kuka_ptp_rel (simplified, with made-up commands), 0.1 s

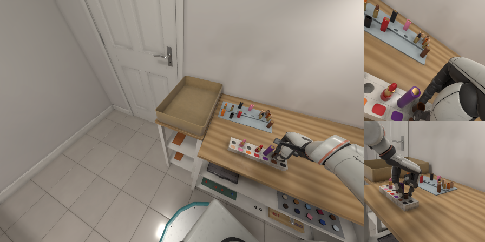R joints -7 -14 134 3 25 -20, 516 88 57, 2 0 -100, 98 22 2, 5, tips 22 47 176, 22 84 179, 9 64 89, -15 61 79, -31 60 72. Torso joints 347. Base. Camera -5 213 611, 46 48 -75, 72 -70 0

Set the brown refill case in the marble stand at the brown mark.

PTP_REL {A1 0.05, A2 0.06, A3 0.15, A4 0.24, A5 -0.24, A6 -0.16}
GRIP(0.0)
